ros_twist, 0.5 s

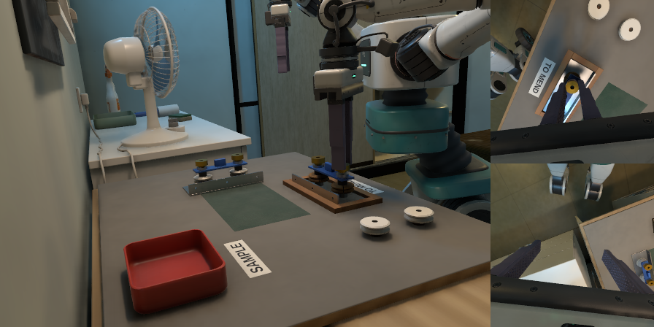R 372 8 253, 0 0 -100, 0 100 0, 128. L 246 464 87, 0 0 -100, 38 93 0, 25. Base. Camera 295 1189 273, 17 -95 -24, -98 -16 -8

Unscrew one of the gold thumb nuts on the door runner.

right_twist: {linear: {x: 0.000, y: 0.000, z: 0.000}, angular: {x: 0.00, y: 0.00, z: 0.00}}
right_gripper: {position: 0.128}
left_twist: {linear: {x: 0.000, y: 0.000, z: 0.001}, angular: {x: 0.00, y: 0.00, z: 2.08}}
left_gripper: {position: 0.000}
cmd_vel: {linear: {x: 0.000, y: 0.000}, angular: {z: 0.000}}
